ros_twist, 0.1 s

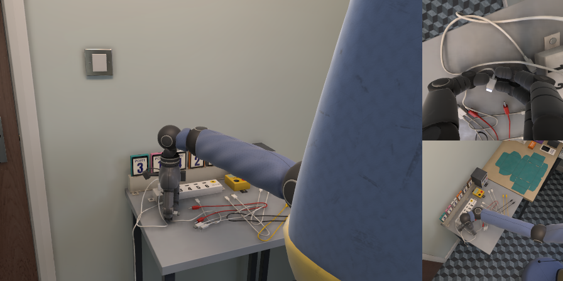R 871 -293 0, 0 0 -100, 74 -68 0, 9, tips 0 -17 157, 15 13 158, -15 15 158. Base. Camera 47 349 602, 67 -67 -31, -70 -72 4

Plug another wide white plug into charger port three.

twist: {linear: {x: 0.000, y: 0.000, z: 0.000}, angular: {x: 0.00, y: 0.00, z: 0.00}}
gripper: {position: 0.000}
thumb: {thumb_x: 0.000, thumb_y: 0.000, thumb_z: 0.000}
index: {index_x: 0.000, index_y: 0.000, index_z: 0.000}
middle: {middle_x: 0.000, middle_y: 0.000, middle_z: 0.000}
cmd_vel: {linear: {x: 0.000, y: 0.000}, angular: {z: 0.00}}
